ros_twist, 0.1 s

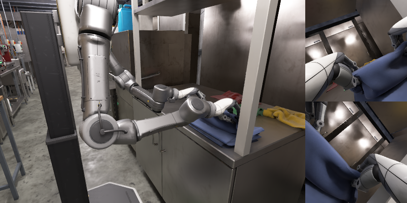R 554 -415 965, 65 -19 -73, 75 5 66, 2, tips 17 39 135, 25 57 137, 2 57 137, -11 51 132. L 555 -218 964, 61 -30 -73, -74 11 -66, 1, tips 17 -42 134, 31 -57 136, 8 -61 137, -12 -54 132. Base. Camera -52 -858 1280, 42 85 -32, 89 -45 -2

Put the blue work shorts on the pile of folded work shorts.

right_twist: {linear: {x: -0.063, y: -0.002, z: -0.056}, angular: {x: 0.00, y: -0.11, z: 0.04}}
right_gripper: {position: 0.000}
right_thumb: {thumb_x: 0.000, thumb_y: 0.000, thumb_z: 0.000}
right_index: {index_x: 0.000, index_y: 0.000, index_z: 0.000}
right_middle: {middle_x: 0.000, middle_y: 0.000, middle_z: 0.000}
right_ring: {ring_x: 0.000, ring_y: 0.000, ring_z: 0.000}
left_twist: {linear: {x: -0.060, y: 0.003, z: -0.049}, angular: {x: -0.06, y: -0.12, z: 0.00}}
left_gripper: {position: 0.000}
left_thumb: {thumb_x: 0.000, thumb_y: 0.000, thumb_z: 0.000}
left_index: {index_x: 0.000, index_y: 0.000, index_z: 0.000}
left_middle: {middle_x: 0.000, middle_y: 0.000, middle_z: 0.000}
left_ring: {ring_x: 0.000, ring_y: 0.000, ring_z: 0.000}
cmd_vel: {linear: {x: 0.000, y: 0.000}, angular: {z: 0.00}}
